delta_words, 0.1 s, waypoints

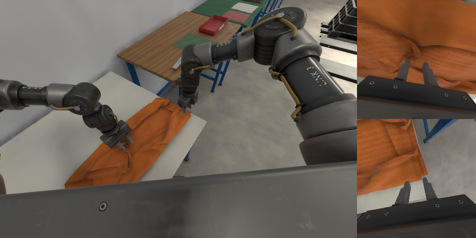R 48 549 409, 1 100 0, 61 0 79, 33. L -246 576 216, 16 98 -13, 61 0 79, 33. Base. Head -5 58. Camera 622, 0 85 53, 100 0 0

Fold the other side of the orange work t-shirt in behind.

R down 1 tipaway 0 close 1 L up 13 away 2 tipaway 0 B500500500 E497502
